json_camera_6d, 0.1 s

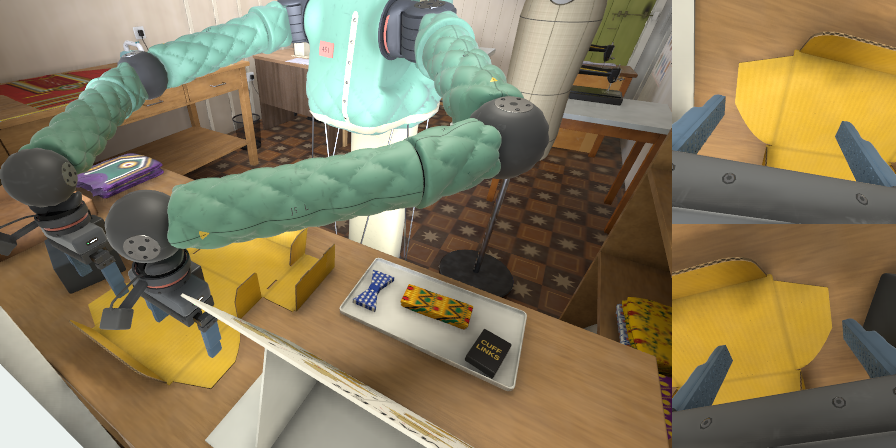R -434 101 638, 5 82 57, -86 -25 44, 110. L -237 167 546, -5 79 61, -86 -34 37, 110. Base. Camera 1390, 0 -81 -59
{"right": {"position": [-0.434, 0.101, 0.638], "rotation": [-0.503, 0.514, -0.696, -0.863, -0.250, 0.439], "gripper": 0.110}, "left": {"position": [-0.237, 0.167, 0.546], "rotation": [-0.504, 0.509, -0.698, -0.863, -0.340, 0.375], "gripper": 0.110}, "base": [0.000, 0.000, 0.000]}

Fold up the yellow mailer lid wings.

{"right": {"position": [-0.440, 0.123, 0.657], "rotation": [-0.504, 0.506, -0.700, -0.863, -0.254, 0.437], "gripper": 0.110}, "left": {"position": [-0.233, 0.193, 0.561], "rotation": [-0.503, 0.503, -0.703, -0.863, -0.339, 0.374], "gripper": 0.110}, "base": [0.000, 0.000, 0.000]}
